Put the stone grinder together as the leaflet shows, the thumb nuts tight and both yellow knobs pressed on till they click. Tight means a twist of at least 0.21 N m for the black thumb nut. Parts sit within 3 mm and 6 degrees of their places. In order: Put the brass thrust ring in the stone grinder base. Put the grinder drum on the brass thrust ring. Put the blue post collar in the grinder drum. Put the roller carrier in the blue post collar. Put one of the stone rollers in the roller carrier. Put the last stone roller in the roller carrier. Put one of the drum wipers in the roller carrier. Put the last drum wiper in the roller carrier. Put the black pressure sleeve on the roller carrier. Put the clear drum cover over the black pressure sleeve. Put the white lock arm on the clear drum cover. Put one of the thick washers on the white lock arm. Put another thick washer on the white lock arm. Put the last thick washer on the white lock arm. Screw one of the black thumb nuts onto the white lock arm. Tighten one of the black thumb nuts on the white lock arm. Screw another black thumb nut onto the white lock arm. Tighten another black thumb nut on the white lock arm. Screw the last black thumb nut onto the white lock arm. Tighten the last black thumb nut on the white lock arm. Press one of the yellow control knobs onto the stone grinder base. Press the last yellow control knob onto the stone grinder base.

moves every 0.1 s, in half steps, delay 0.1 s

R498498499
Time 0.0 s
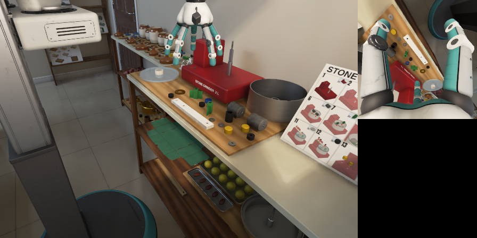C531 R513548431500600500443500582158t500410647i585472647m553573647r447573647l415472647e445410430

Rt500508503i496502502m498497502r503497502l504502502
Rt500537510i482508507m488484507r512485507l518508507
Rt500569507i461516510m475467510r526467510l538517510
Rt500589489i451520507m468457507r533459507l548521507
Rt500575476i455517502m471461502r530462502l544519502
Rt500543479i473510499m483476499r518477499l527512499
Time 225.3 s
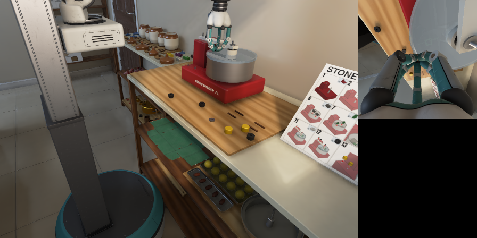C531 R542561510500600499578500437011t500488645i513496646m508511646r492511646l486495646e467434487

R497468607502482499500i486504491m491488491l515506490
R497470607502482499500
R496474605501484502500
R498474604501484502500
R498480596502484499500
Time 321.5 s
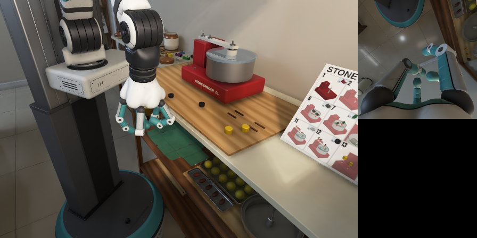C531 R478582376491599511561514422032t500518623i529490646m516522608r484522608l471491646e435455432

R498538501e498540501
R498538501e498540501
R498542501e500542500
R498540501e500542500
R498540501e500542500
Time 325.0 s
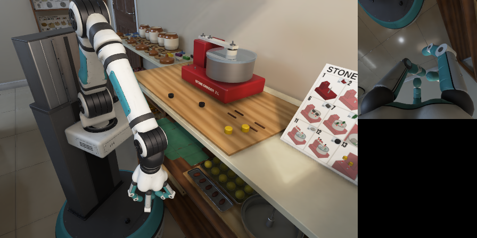C531 R478651377490599513560516422032t500518623i529490646m516522608r484522608l471491646e436522430

R489598511508502506500
R487598512508502506500
R484596517508500506500
R479594522508500506500
R475592530508500506500
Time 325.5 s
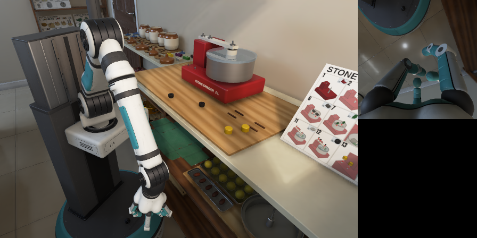C531 R474678381484596521558527423032t500518623i529490646m516522608r484522608l471491646e448532415

R472590535510500506500
R472588539510500506500
R470588540508500508500
R468586542508500508500
R466584543508500506500
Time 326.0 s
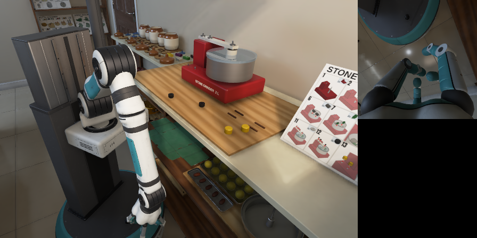C531 R466702391477593530556537426032t500518623i529490646m516522608r484522608l471491646e457547402

R464578548507500504500
R462572550507500504500
R459566553505500505500
R457562556505500503500
R456560558505500503500
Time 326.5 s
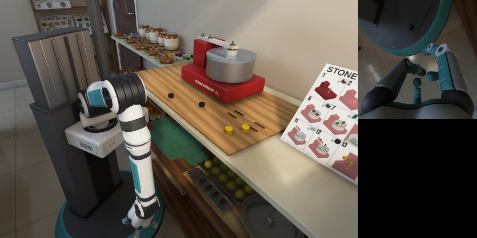C531 R456723404472589536554545429032t500518623i529490646m516522608r484522608l471491646e464564393

R456558558503500503500
R459554553503500503500
R464548548502500501500
R470540540502500501500
R474534534
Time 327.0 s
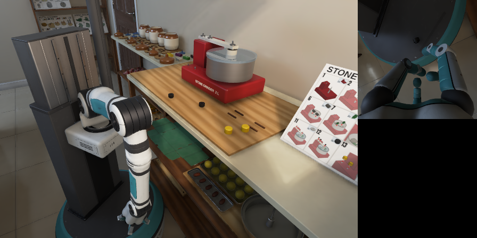C531 R445737418470587539553549431032t500518623i529490646m516522608r484522608l471491646e467580389

R476532532
R476532532
R476532532
R478530531
R482524524
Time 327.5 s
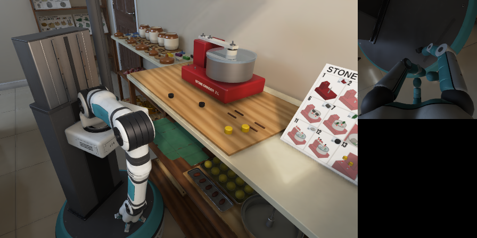C531 R438746427470587540552550431032t500518623i529490646m516522608r484522608l471491646e469591387

R486518516
R492508508
hold
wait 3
R500500500
hold
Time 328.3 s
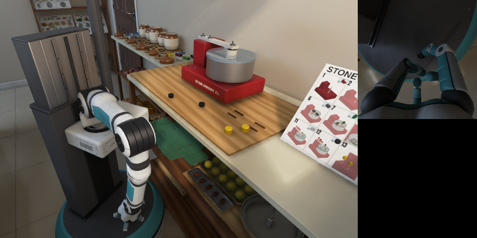C531 R436750430470587539553550431032t500518623i529490646m516522608r484522608l471491646e469596386

R500500500
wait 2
R498506501500504500500
R498514499500510500500
R498518499500512500500
R496518501500510500500
R496518501500510500500
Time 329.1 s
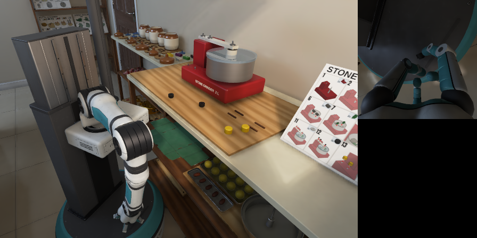C531 R436752430472587541548550428032t500518623i529490646m516522608r484522608l471491646e467599385

R496518499502512499500
R496516499502510499500
R498512499500508500500
hold
hold
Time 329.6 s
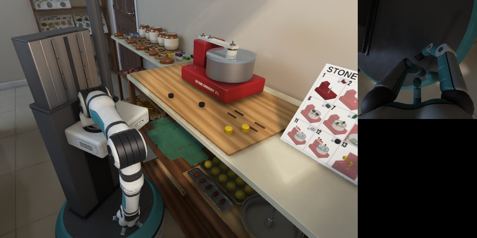C531 R435757430476586544542551425032t500518623i529490646m516522608r484522608l471491646e463604382

R498500501
hold
hold
hold
R501510502
R499522502499502498500
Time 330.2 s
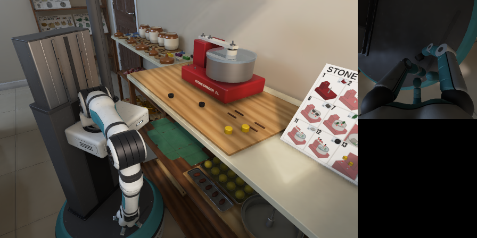C531 R435757430476586544541551424032t500518623i529490646m516522608r484522608l471491646e463604381

R499524502
R499522502
R501518502498500501500
R500516500
R498514501
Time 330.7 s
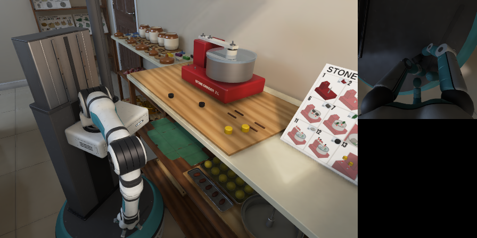C531 R435763430477587544541550424032t500518623i529490646m516522608r484522608l471491646e463610382

R500512500
R500508500
hold
hold
hold
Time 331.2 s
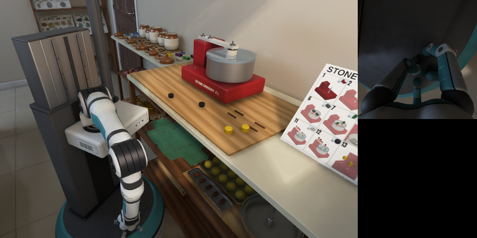C531 R435766430476587544541550423032t500518623i529490646m516522608r484522608l471491646e463613382

Ri493502501l507502501
hold
Ri493502501l507502501
Ri493503500l507502500
Ri493503500l507502500
Ri493503500l507502500
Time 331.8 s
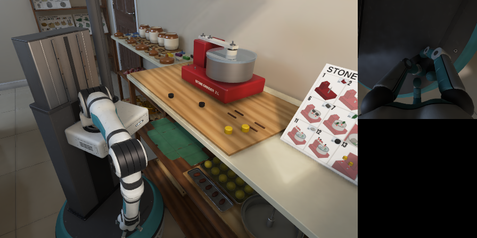C531 R435766430476587544541550423032t500518623i521493648m516522608r484522608l479493648e463613382

Ri493502500l507502500
Ri493502500
Ri491502499l508503499
Ri490502497l510503497
hold
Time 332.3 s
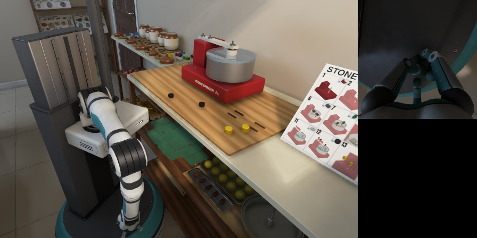C531 R435766430476587544541550423032t500518623i519494651m516522608r484522608l481494651e463613382

hold
R499490502
R499478502500498500500
R499464502500494500500
R500456500499492498500
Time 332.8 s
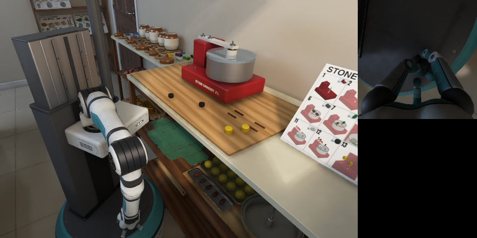C531 R435763430476587544541550424032t500518623i519495651m516522608r484522608l481496651e463611382

R502460499499492498500
R500470500500494500500
R501482502
hold
hold
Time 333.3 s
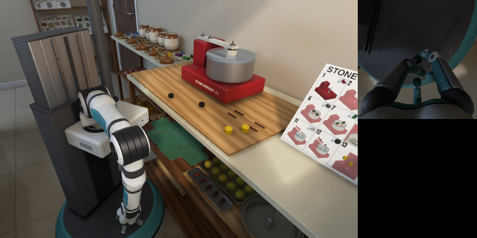C531 R435755430474587542546549426032t500518623i519495651m516522608r484522608l481496651e465602383

hold
R507482490500496500500
R515464479500494500500
R523448471500492500500
R528440465500492500500
R531438462500492500500
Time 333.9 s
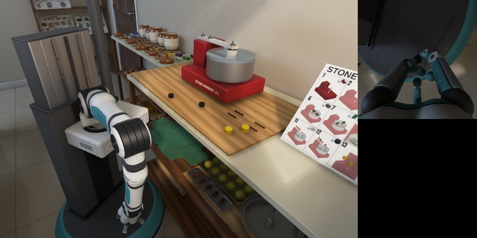C531 R438748426473587541548549428032t500518623i519495651m516522608r484522608l481496651e467594385

R532438460500494500500
R536436457499494498500
R538436450498496499500
R542434442497498497500
R547432437495500497500
